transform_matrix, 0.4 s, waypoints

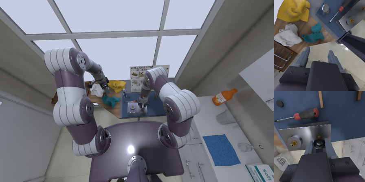R 352 -90 115, 1 0 -100, -1 -100 0, 38. L 450 213 289, -1 -1 -100, -88 -48 1, 64. Base. Camera 12 -5 923, 53 -5 -84, -9 -100 0
right matrix: 1.000 -0.014 0.008 0.352 -0.014 -1.000 0.002 -0.090 0.008 -0.002 -1.000 0.115; gripper: 0.038
left matrix: 0.482 -0.876 -0.008 0.450 -0.876 -0.482 -0.008 0.213 0.003 0.010 -1.000 0.289; gripper: 0.064
base: 0.000 0.000 0.000

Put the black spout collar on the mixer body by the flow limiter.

right matrix: 1.000 -0.013 0.010 0.353 -0.014 -1.000 0.003 -0.090 0.010 -0.003 -1.000 0.105; gripper: 0.030
left matrix: 0.482 -0.876 -0.008 0.450 -0.876 -0.482 -0.007 0.213 0.003 0.010 -1.000 0.289
